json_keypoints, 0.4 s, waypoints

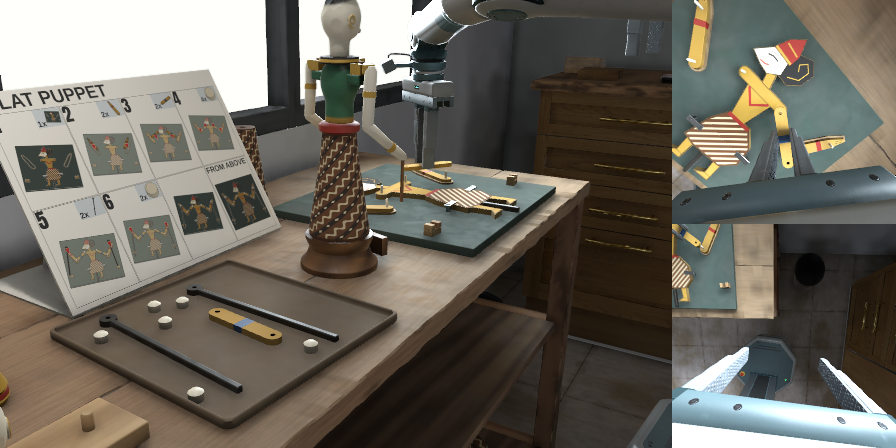R 416 -113 286, 0 0 -100, 0 -100 0, 128. L 706 259 66, 0 0 -100, 89 -47 0, 20. Base. Camera -26 1400 365, 62 -72 -31, -76 -65 0
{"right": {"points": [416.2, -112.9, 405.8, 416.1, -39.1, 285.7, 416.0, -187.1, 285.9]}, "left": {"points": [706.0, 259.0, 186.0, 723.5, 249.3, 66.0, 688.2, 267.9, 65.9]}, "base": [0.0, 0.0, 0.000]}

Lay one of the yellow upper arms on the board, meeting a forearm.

{"right": {"points": [416.2, -112.9, 405.8, 416.0, -39.1, 285.7, 415.9, -187.1, 285.9]}, "left": {"points": [707.0, 257.6, 170.8, 715.7, 252.6, 50.8, 698.0, 261.9, 50.8]}, "base": [-0.1, 0.2, 0.000]}
